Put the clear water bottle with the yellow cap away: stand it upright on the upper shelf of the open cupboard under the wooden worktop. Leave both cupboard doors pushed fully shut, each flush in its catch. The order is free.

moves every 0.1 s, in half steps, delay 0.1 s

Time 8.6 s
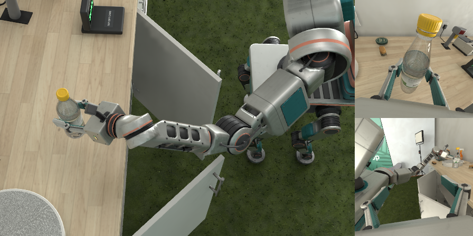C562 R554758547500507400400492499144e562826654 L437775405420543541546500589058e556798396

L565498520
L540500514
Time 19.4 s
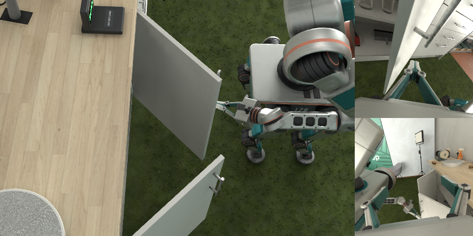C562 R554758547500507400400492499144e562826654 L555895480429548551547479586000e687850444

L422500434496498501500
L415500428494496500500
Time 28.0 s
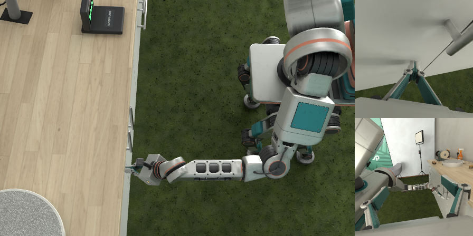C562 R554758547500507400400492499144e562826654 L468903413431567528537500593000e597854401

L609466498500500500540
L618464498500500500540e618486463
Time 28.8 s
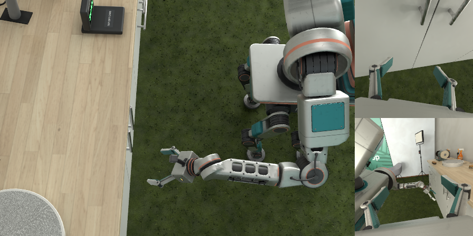C562 R554758547500507400400492499144e562826654 L499893412431567527537500593139e629849391

hold
hold
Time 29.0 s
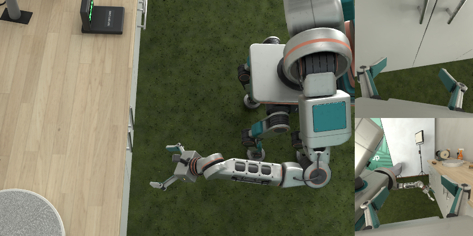C562 R554758547500507400400492499144e562826654 L499893412431567527537500593144e629849391

hold
hold
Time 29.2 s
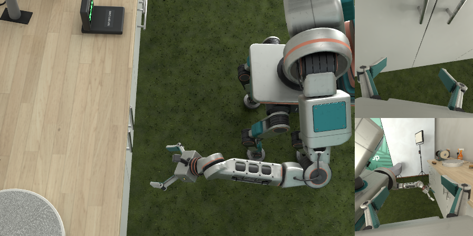C562 R554758547500507400400492499144e562826654 L500893412431567527537500593144e629849391

hold
hold
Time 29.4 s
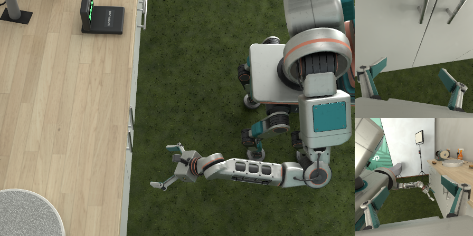C562 R554758547500507400400492499144e562826654 L500893412431567527537500593144e629849391

hold
hold
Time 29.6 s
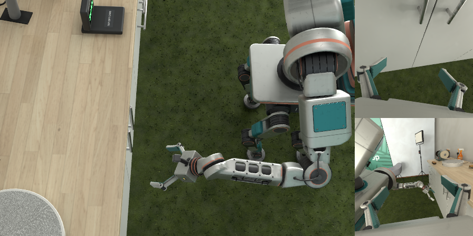C562 R554758547500507400400492499144e562826654 L500893412431567527537500593144e629849391

hold
hold
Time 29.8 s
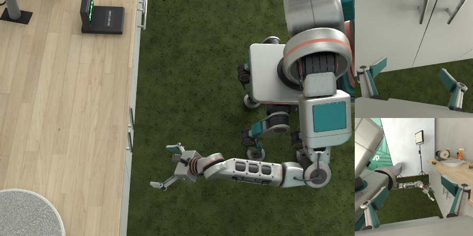C562 R554758547500507400400492499144e562826654 L500893412431567527537500593144e629849391

done
